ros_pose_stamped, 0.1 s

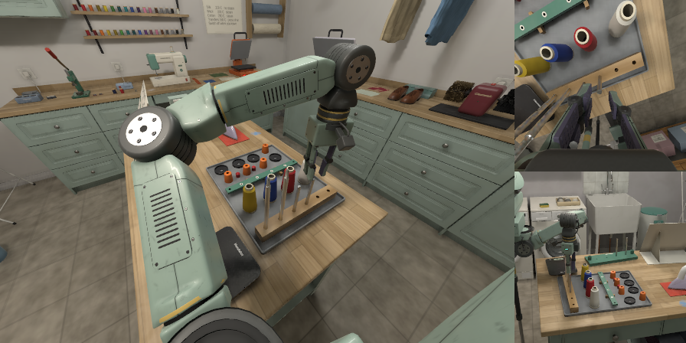R 501 -330 1058, 0 0 -100, -26 -97 0, 28. Base. Head -24 40. Camera 234 -34 1357, 70 -31 -64, -40 -91 0
pose: {position: {x: 0.5012, y: -0.3301, z: 1.0577}, orientation: {x: -0.992, y: 0.130, z: 0.001, w: 0.002}}
gripper: {position: 0.0284}
base: {forward: 0.0000, left: 0.0000, turn_left: 0.000}
head: {pan: -0.416, tilt: 0.697}

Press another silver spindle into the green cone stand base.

pose: {position: {x: 0.5016, y: -0.3292, z: 1.0467}, orientation: {x: -0.992, y: 0.130, z: 0.002, w: 0.001}}
base: {forward: 0.0000, left: 0.0001, turn_left: 0.000}
head: {pan: -0.414, tilt: 0.696}
